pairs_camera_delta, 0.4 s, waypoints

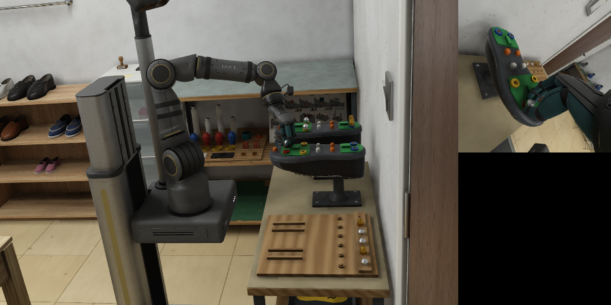R 174 -33 1617, 10 92 38, 32 33 -89, 16, tips 12 25 104, 20 53 106, 6 53 106. Base. Camera 790, -11 -92 -38

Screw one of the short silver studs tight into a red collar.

position x=-1 y=-2 z=-1 rotation rx=-5.6 ry=-52.4 rz=-22.0 grip=+7 thumb thumb_x=+0 thumb_y=-3 thumb_z=+0 index index_x=+0 index_y=+5 index_z=+0 middle middle_x=+0 middle_y=+3 middle_z=+0 | base forward=+0 left=+0 turn_left=+0.0
